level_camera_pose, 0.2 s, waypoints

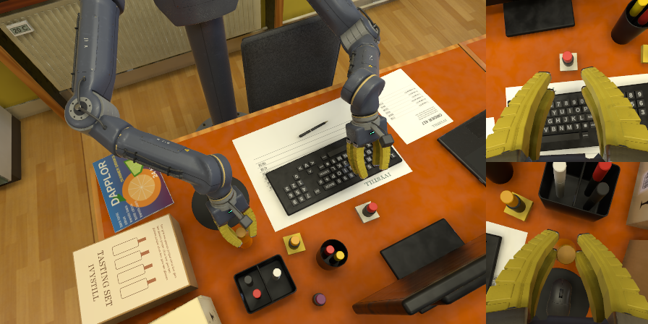R -58 839 191, 27 87 -42, -84 -1 -55, 25. L 306 792 361, 22 81 -55, -93 0 -38, 42. Camera 1754, -6 89 45, 100 7 0
R485710298527587458416499445025 L576698340522581445407500462042

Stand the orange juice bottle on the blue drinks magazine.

R485702298527586458416500446015 L576698340522581445407500462041
